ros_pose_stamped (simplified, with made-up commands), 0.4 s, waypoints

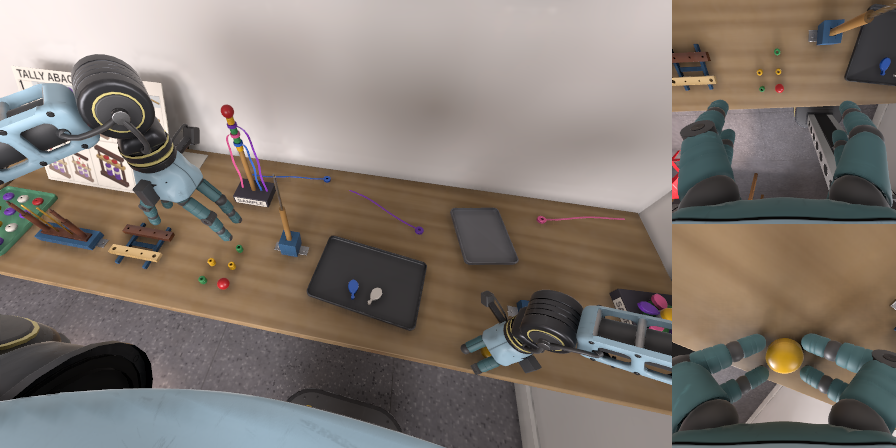R 324 -257 -7, 0 0 -100, 56 -83 0, 30, tips 19 -23 109, 19 23 109, -19 24 109, -19 -23 109. L 347 323 244, 0 0 -100, 0 -100 0, 112, tips 19 66 131, 19 -66 131, -19 -66 131, -19 66 131. Base. Camera 121 18 645, 56 14 -82, 24 -97 0
right_pose: {position: {x: 0.3241, y: -0.2565, z: -0.0074}, orientation: {x: 0.957, y: 0.290, z: 0.001, w: 0.001}}
right_gripper: {position: 0.0303}
right_thumb: {thumb_x: 0.0186, thumb_y: -0.0233, thumb_z: 0.1088}
right_index: {index_x: 0.0186, index_y: 0.0232, index_z: 0.1088}
right_middle: {middle_x: -0.0186, middle_y: 0.0238, middle_z: 0.1088}
right_ring: {ring_x: -0.0186, ring_y: -0.0232, ring_z: 0.1087}
left_pose: {position: {x: 0.3470, y: 0.3232, z: 0.2435}, orientation: {x: 1.000, y: 0.000, z: -0.001, w: 0.001}}
left_gripper: {position: 0.1117}
left_thumb: {thumb_x: 0.0186, thumb_y: 0.0661, thumb_z: 0.1310}
left_index: {index_x: 0.0186, index_y: -0.0661, index_z: 0.1310}
left_middle: {middle_x: -0.0186, middle_y: -0.0661, middle_z: 0.1310}
left_ring: {ring_x: -0.0186, ring_y: 0.0662, ring_z: 0.1310}
base: {forward: 0.0000, left: 0.0000, turn_left: 0.000}

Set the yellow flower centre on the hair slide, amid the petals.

right_pose: {position: {x: 0.3246, y: -0.2567, z: -0.0093}, orientation: {x: 0.957, y: 0.290, z: 0.000, w: 0.001}}
right_gripper: {position: 0.0225}
right_thumb: {thumb_x: 0.0186, thumb_y: -0.0187, thumb_z: 0.1080}
right_index: {index_x: 0.0186, index_y: 0.0172, index_z: 0.1071}
right_middle: {middle_x: -0.0186, middle_y: 0.0174, middle_z: 0.1070}
right_ring: {ring_x: -0.0186, ring_y: -0.0170, ring_z: 0.1069}
left_pose: {position: {x: 0.3474, y: 0.3230, z: 0.2436}, orientation: {x: 1.000, y: 0.000, z: -0.001, w: 0.001}}
